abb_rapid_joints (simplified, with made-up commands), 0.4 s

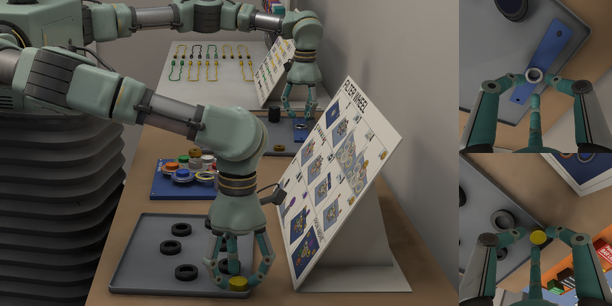R joints 99 45 -121 60 -97 86 -125, 590 -443 27, 0 0 -100, 34 -94 1, 38, tips 0 -26 146, 24 13 147, -23 13 147. L joints 93 41 -103 49 -112 100 44, 622 422 58, 0 0 -100, 40 92 0, 37, tips 0 27 147, 23 -13 146, -22 -13 146. Torso joints 338. Base. Camera 753 -1381 573, -17 93 -33, 98 19 1
T_ROB_R: MoveAbsJ [99.0,45.5,-120.5,59.7,-97.1,86.0,-125.0], v10, fine, tool0;
T_ROB_R: g_MoveTo 37.9;
T_ROB_R: Set_thumb [0.0,-26.5,146.2];
T_ROB_R: Set_index [24.2,13.5,146.7];
T_ROB_R: Set_middle [-23.1,13.1,146.5];
T_ROB_L: MoveAbsJ [93.5,40.5,-102.9,49.4,-111.9,100.1,43.7], v10, fine, tool0;
T_ROB_L: g_MoveTo 36.6;
T_ROB_L: Set_thumb [0.0,26.6,146.8];
T_ROB_L: Set_index [22.7,-13.4,146.3];
T_ROB_L: Set_middle [-22.4,-13.1,146.2];
Set_torso [338.1];
Set_base [0.0,0.0,0.0];

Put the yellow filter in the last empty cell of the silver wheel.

T_ROB_R: MoveAbsJ [101.1,48.6,-121.9,67.1,-98.1,84.5,-120.5], v80, fine, tool0;
T_ROB_R: g_MoveTo 36.6;
T_ROB_R: Set_index [22.3,13.6,146.7];
T_ROB_R: Set_middle [-22.8,12.9,146.4];
T_ROB_L: MoveAbsJ [93.6,40.5,-102.9,49.3,-111.9,100.2,43.6], v10, fine, tool0;
T_ROB_L: g_MoveTo 36.8;
T_ROB_L: Set_thumb [0.0,26.8,146.9];
T_ROB_L: Set_index [22.3,-13.5,146.4];
T_ROB_L: Set_middle [-22.1,-13.2,146.1];
Set_base [0.2,0.0,0.0];
